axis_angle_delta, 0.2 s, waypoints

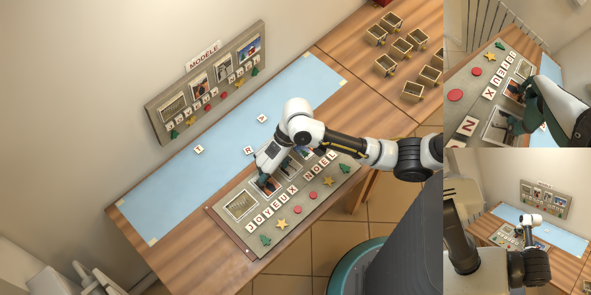R 504 -187 32, -5 -4 -100, 67 74 -6, 39, tips 16 9 116, 15 83 116, 6 44 74, -10 41 65, -21 40 59. Base. Camera 454 399 1298, 15 -45 -88, -98 -16 -8

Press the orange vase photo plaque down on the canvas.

position: -0.2 -0.1 -0.3; rotation: -0.45 0.89 -0.01 0.8; gripper: 4.0; thumb: 0.0 0.0 0.0; index: 0.0 0.2 0.2; middle: 0.0 0.0 0.0; ring: 0.0 -0.1 0.1; little: 0.0 -0.1 0.1
base: 0.0 0.0 0.0
